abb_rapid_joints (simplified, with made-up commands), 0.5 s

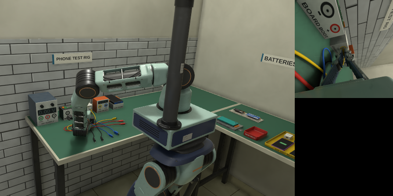R joints -60 95 -32 84 -81 55 83, 635 91 48, 83 -56 -6, 6 -1 100, 7. Torso joints 398. Base. Camera -620 714 657, 71 -61 -34, -63 -77 8
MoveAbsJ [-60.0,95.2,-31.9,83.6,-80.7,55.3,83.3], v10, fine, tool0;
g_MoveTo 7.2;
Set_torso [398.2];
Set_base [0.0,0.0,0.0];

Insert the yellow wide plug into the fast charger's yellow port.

MoveAbsJ [-59.3,96.0,-32.6,82.0,-81.2,55.4,82.4], v20, fine, tool0;
g_MoveTo 0.0;
Set_base [0.1,0.1,0.0];
